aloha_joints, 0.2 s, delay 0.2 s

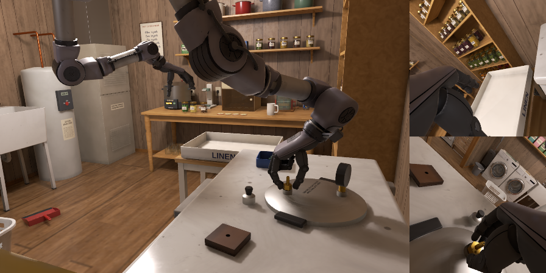R joints 18 15 58 41 -103 -137, 372 -342 907, 2 1 -100, -62 79 0, 21, tips 15 29 124, 22 65 125, 5 64 125, -11 40 66, -27 37 60. L joints -6 19 115 22 -58 -7, 487 327 1105, 22 1 -98, -95 24 -21, 96, tips 15 12 123, 26 -105 124, 5 -106 125, -16 -106 122, -40 -102 103. Torso joints 715. Base. Camera -211 -767 1210, 58 78 -24, 79 -61 -3
[-0.101, 0.336, 2.000, 0.382, -1.014, -0.118, 1.00, 0.015, 0.012, 0.123, 0.026, -0.105, 0.124, 0.005, -0.106, 0.125, -0.016, -0.106, 0.122, -0.040, -0.102, 0.103, 0.308, 0.263, 1.009, 0.707, -1.798, -2.387, 0.22, 0.015, 0.029, 0.124, 0.022, 0.065, 0.125, 0.005, 0.064, 0.125, -0.011, 0.040, 0.066, -0.027, 0.037, 0.060, 0.715, 0.000, 0.000, 0.000]

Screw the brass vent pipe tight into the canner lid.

[-0.101, 0.337, 2.000, 0.385, -1.014, -0.117, 1.00, 0.015, 0.012, 0.123, 0.026, -0.105, 0.124, 0.005, -0.106, 0.125, -0.016, -0.106, 0.122, -0.040, -0.102, 0.103, 0.373, 0.201, 0.913, 0.505, -1.867, -2.644, 0.11, 0.015, 0.035, 0.124, 0.022, 0.059, 0.125, 0.005, 0.062, 0.125, -0.011, 0.040, 0.065, -0.027, 0.037, 0.060, 0.715, 0.000, 0.000, 0.000]
